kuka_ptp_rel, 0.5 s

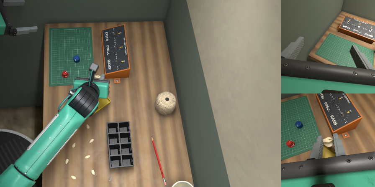R joints 0 9 -15 105 -147 56 -38, 564 -92 92, 58 53 -61, 73 -68 10, 24. L joints -17 33 -27 129 -28 -45 -132, 468 208 172, 92 -10 -38, -14 -99 -7, 110. Torso joints 815. Camera 263 -571 1090, 35 31 -89, 80 -59 11

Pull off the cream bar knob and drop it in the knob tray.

R: PTP_REL {A1 -6.19, A2 0.46, A3 2.69, A4 -2.53, A5 2.54, A6 -5.61, A7 -0.42}
R: GRIP(0.1)
L: PTP_REL {A1 0.10, A2 -0.01, A3 -0.03, A4 -0.09, A5 0.07, A6 -0.01, A7 -0.02}
